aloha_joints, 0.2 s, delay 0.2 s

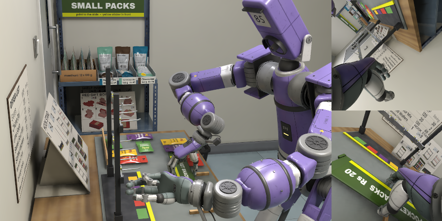R joints 93 46 -106 132 27 -93 111, 394 -146 36, -2 -4 -100, 95 -31 -1, 61, tips 15 7 125, 24 83 125, 7 83 125, -10 40 58. L joints 90 39 -71 42 -4 43 -22, 766 267 251, 99 -11 11, 10 99 11, 40, tips 15 -19 125, 24 -74 125, 7 -74 125, -10 -40 66. Torso joints 469. Base. Camera 1111 1102 757, -43 -85 -31, -89 45 2
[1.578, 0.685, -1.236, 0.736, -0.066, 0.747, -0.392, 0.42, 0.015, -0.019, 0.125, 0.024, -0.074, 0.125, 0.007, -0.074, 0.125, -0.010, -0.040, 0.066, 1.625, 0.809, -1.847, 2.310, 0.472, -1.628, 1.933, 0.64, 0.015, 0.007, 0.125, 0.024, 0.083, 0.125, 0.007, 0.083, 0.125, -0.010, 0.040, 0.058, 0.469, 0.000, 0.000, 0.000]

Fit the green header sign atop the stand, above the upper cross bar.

[1.575, 0.681, -1.235, 0.728, -0.065, 0.751, -0.395, 0.42, 0.014, -0.019, 0.124, 0.024, -0.074, 0.125, 0.007, -0.074, 0.125, -0.010, -0.040, 0.066, 1.861, 0.742, -1.788, 2.362, 0.731, -1.758, 1.652, 0.48, 0.016, 0.024, 0.124, 0.023, 0.075, 0.125, 0.006, 0.073, 0.123, -0.010, 0.041, 0.057, 0.470, 0.000, 0.000, 0.000]
